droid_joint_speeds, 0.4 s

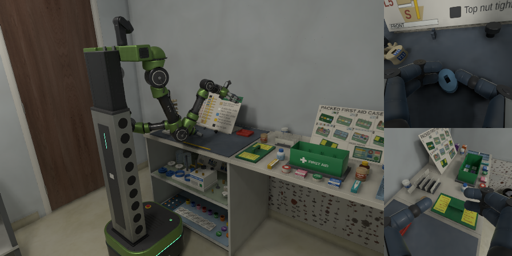R joints 25 11 138 3 -85 102, 507 -508 1128, 34 -82 -46, -89 -44 11, 49, tips 0 -34 130, 12 32 131, -12 32 131. L joints -45 1 93 -6 -35 105, 551 -108 818, 88 7 -47, -4 -97 -23, 22, tips 0 19 128, 12 -17 129, -12 -21 131. Torso joints 583. Base. Camera -877 -1376 1507, 69 65 -32, 67 -74 -6

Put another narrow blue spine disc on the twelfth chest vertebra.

[0.00, 0.00, 0.00, 0.00, 0.00, 0.00, 0.61, 0.000, 0.000, 0.000, 0.000, 0.000, 0.000, 0.000, 0.000, 0.000, 0.00, 0.00, 0.07, 0.01, -0.06, -0.01, 0.95, 0.000, 0.000, 0.000, 0.000, 0.000, 0.000, 0.000, -0.002, 0.000, 0.000, 0.000, 0.000, 0.000]
